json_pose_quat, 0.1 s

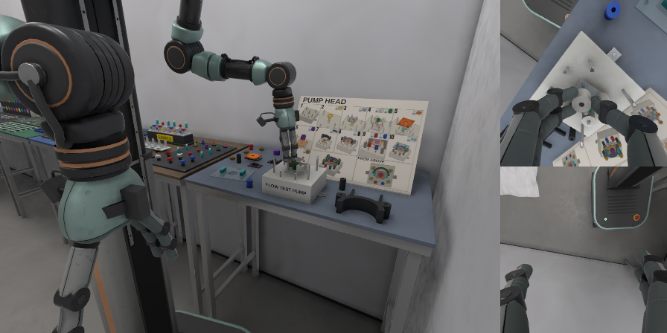R 182 -290 137, 0 0 -100, 0 100 0, 126, tips 0 -75 146, 12 74 147, -12 74 147. L 268 298 119, 10 4 -99, -41 91 0, 13, tips 0 15 145, 12 -15 146, -12 -15 146. Base. Camera 392 -471 374, -28 89 -35, 95 30 -2
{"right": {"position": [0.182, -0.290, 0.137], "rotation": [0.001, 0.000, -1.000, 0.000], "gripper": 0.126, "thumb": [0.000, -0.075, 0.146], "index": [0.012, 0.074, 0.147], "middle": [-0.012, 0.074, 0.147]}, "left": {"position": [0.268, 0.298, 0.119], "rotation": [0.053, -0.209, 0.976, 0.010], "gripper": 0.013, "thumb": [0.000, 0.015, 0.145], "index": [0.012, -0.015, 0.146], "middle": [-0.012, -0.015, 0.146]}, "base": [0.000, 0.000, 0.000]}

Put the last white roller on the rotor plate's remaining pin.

{"left": {"position": [0.268, 0.298, 0.115], "gripper": 0.000, "thumb": [0.000, 0.006, 0.141], "index": [0.012, -0.007, 0.143], "middle": [-0.012, -0.007, 0.143]}}
